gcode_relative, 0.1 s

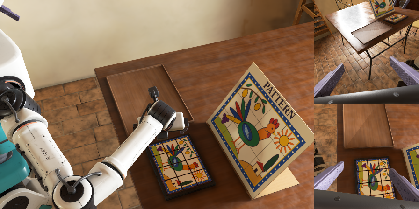R 403 -406 160, 33 36 -87, 80 -59 6, 128. L 275 363 238, 52 -66 -55, -79 -61 -2, 128. Camera -107 -948 1066, 47 51 -72, 74 -67 0

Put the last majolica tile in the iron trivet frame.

T1 G91 G1 X-8.4 Y-20.8 Z2.1 A0.1 B0.6 C-7.6 S127.7
